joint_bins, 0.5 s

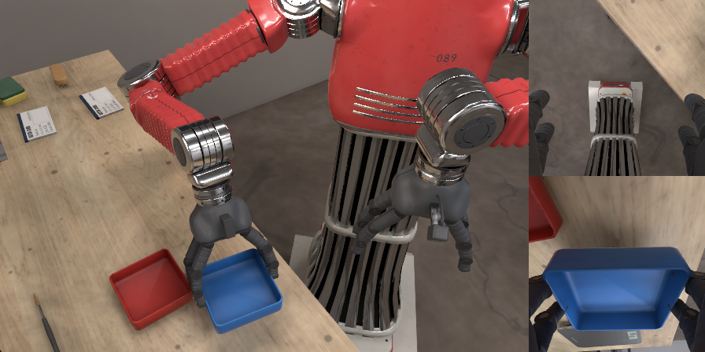R joints 57 54 -46 109 -109 84 98, 552 -262 979, 33 24 -91, -59 81 0, 108, tips 18 -62 148, 18 63 148, -18 62 148, -18 -62 148. L joints 104 13 -87 82 -80 97 -20, 518 -4 1096, 0 0 -100, 0 -100 0, 126, tips 18 74 147, 18 -74 147, -18 -74 147, -18 74 147. Torso joints 451. Camera 957 -129 1625, -70 -14 -70, -20 98 0

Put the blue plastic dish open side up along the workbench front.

118 117 119 109 124 112 95 189 128 128 128 128 128 128 128 128 128 128 128 128 128 128 128 128 128 128 128 255 128 128 128 128 128 128 128 128 128 128 128 128 128
